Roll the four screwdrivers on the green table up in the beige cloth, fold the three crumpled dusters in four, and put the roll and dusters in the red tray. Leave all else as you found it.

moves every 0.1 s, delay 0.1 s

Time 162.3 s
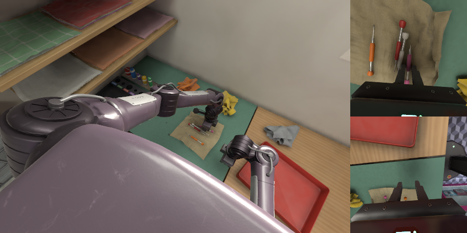C559 R562676295505600507444509418034e554622212 L548700346500600500547500588017e490592319 E535559

hold
hold
L499498498500500500497
hold
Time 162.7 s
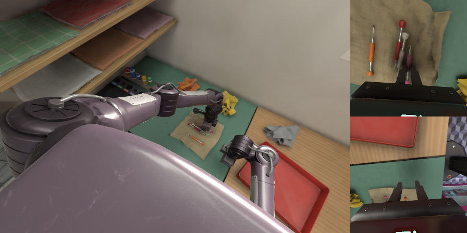C559 R562676295505600507444509418034e554622212 L548700346500600500547500588010e490592319 E535559

L499498499500500500497
hold
hold
hold
hold
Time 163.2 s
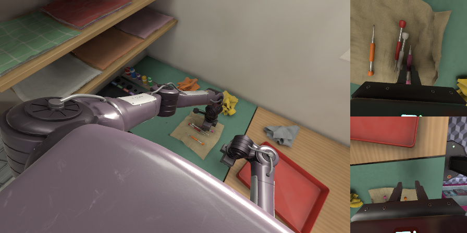C559 R562676295505600507444509418034e554622212 L548700346500600500547500588010e490592319 E535559

L501498497
L504497496
L507495494
L509494493
L509494492
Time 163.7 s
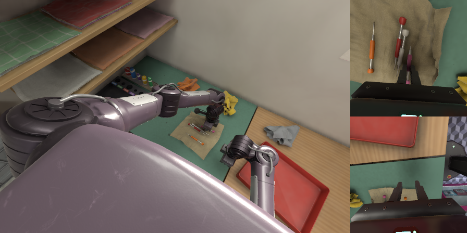C559 R562676295505600507444509418034e554622212 L550699345500600500547500588010e491591318 E535559

L508494493
L505491494
L500488495501501500500
L496487496
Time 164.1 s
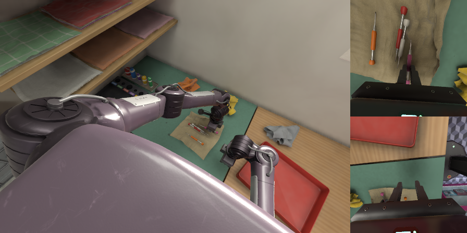C559 R562676295505600507444509418034e554622213 L554697343500600500547500588010e494590317 E535559

L495488495500501500500
L497491496
L498494497
hold
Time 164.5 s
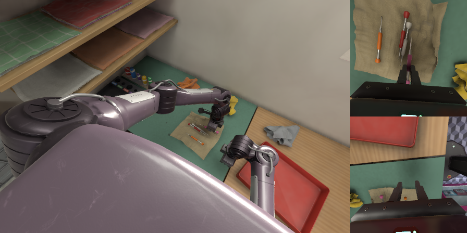C559 R562676295505600507444509418034e554622212 L553692341500600500548500588010e489590321 E535559

hold
hold
L493498497500502500500
L487498495500503500500e489499507
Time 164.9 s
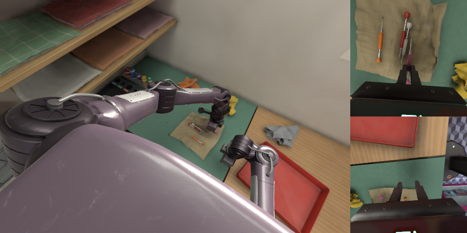C559 R562676295505600507444509418034e554622212 L553691341500600500548500588010e488590321 E535559

L480498493500503500500
L477498491500504500500
L475499490500505500500
L475499490500505500500
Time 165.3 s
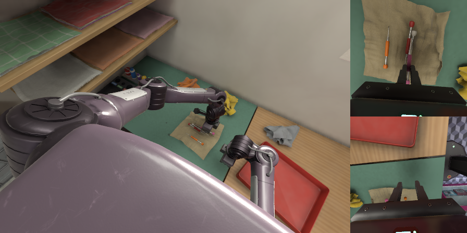C559 R562676295505600507444509418034e554622212 L547691339500600500552500585010e478591325 E535559

L476501490500504500500
L477504490499504500500
L480508491499504500500
L483512493500504500500
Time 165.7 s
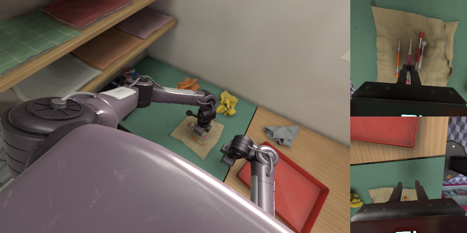C559 R562676296505600507444509418034e554622212 L535692335500600500559500581010e467592328 E535559

L490512496
L496509497
hold
L500500499
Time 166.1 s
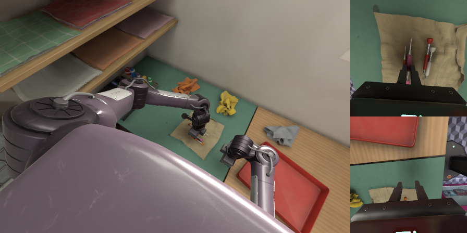C559 R562676296505600507444509418034e554622212 L530697333500600500561500579010e464594327 E535559

hold
hold
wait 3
L501499500
hold
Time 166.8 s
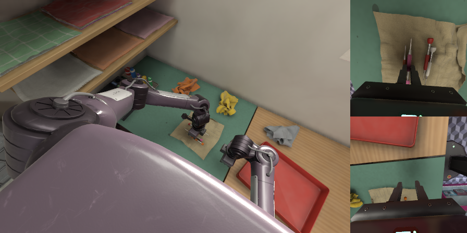C559 R562676296505600507444509418034e554622212 L530697333500600500561500579010e463594327 E535559

hold
hold
L500499498500501500520
hold
hold
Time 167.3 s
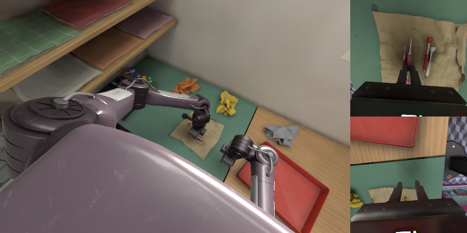C559 R562676296505600507444509418034e554622212 L531697333500600500562500578010e464594327 E535559

hold
hold
hold
hold
